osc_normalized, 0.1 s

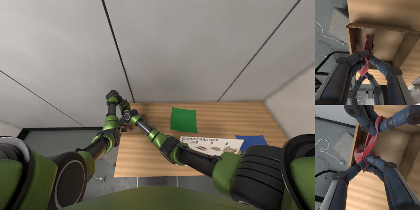R 475 268 130, 22 12 -97, 33 -94 -4, 0, tips 0 -9 145, 12 4 148, -12 3 146. L 559 269 132, -23 1 -97, -1 -100 0, 0, tips 0 9 145, 12 -5 146, -12 -4 148. Base. Camera 106 2 971, 56 0 -83, -1 -100 0

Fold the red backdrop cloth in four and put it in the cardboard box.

[-0.001, 0.044, -0.014, 0.026, 0.009, -0.066, 1.00, 0.000, 0.000, 0.000, 0.000, 0.000, 0.000, 0.000, 0.000, 0.000, -0.003, 0.044, -0.016, 0.000, 0.000, 0.000, 1.00, 0.000, 0.000, 0.000, 0.000, 0.000, 0.000, 0.000, 0.000, 0.000, 0.000, 0.000, 0.000]
